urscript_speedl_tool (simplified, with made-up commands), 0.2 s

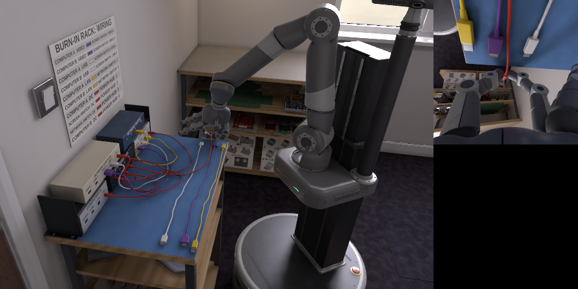R -2 737 1277, -14 94 32, -99 -15 1, 5, tips 0 -16 175, 30 126 155, 0 13 178, -30 127 155. Base. Camera 756, 1 52 85, 100 -3 0

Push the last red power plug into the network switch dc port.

speedl(in_tool([-0.039, 0.036, -0.155, 0.03, -0.07, -0.12]), a=5)
rq_move(255)
set_thumb([0.000, 0.000, 0.000])
set_index([0.000, 0.000, 0.000])
set_middle([0.000, 0.000, 0.000])
set_ring([0.000, 0.000, 0.000])
set_base([0.000, 0.000, 0.00])
